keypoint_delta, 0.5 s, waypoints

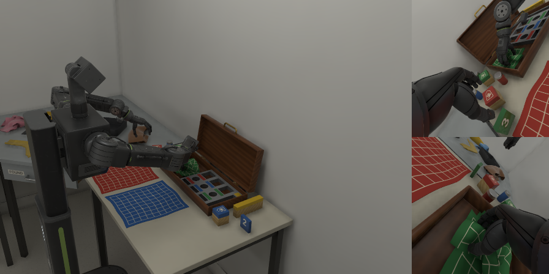R -122 1024 1815, -1 100 1, -49 -1 87, 46, tips 12 10 104, 18 69 105, 3 68 105, -11 69 103, -23 71 92. L -329 892 1934, 18 98 2, -98 18 -13, 60, tips 13 -3 104, 18 -76 105, 3 -76 105, -11 -76 102, -23 -77 91. Base. Camera 1048, 1 42 91, 100 -2 0

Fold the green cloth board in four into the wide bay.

R501502497504500492495501508t501495500i500506500m501507501r500504500l500505500 L500501500505498501496500500t500500500i500500500m500500500r500500500l500499500 B500500500
